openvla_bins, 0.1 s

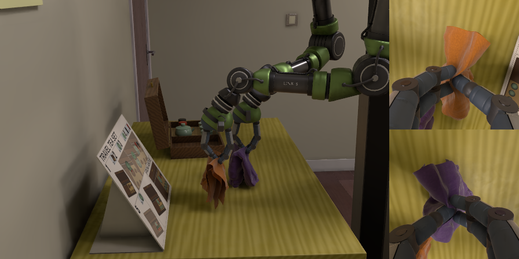R 169 59 1583, 1 96 28, 100 -1 0, 0, tips 0 -8 145, 12 4 146, -12 5 147. L 68 82 1410, 4 96 27, -100 4 1, 0, tips 0 6 145, 12 -6 146, -12 -6 146. Base. Camera 619, -3 -96 -27

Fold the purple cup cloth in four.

138 136 131 129 127 133 1 128 128 128 128 128 128 128 128 128 138 135 130 128 127 130 0 128 128 128 128 128 128 128 128 128 128 128 128
